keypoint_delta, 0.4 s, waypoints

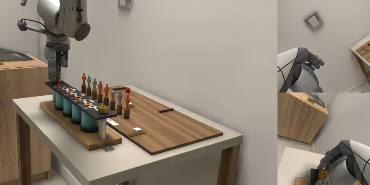R -246 245 945, -1 100 0, -14 0 99, 22, tips 15 31 134, 26 67 135, 7 72 135, -11 47 60. L -367 37 1231, 0 100 0, -81 0 -59, 104, tips 9 10 133, 25 -112 135, 6 -113 135, -11 -113 131. Base. Camera 343, 2 28 96, 100 -7 0

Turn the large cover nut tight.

R503500501498500514505500485t500516495i498494498m500489496r500499500 L502501500500499501500499501 B500500500
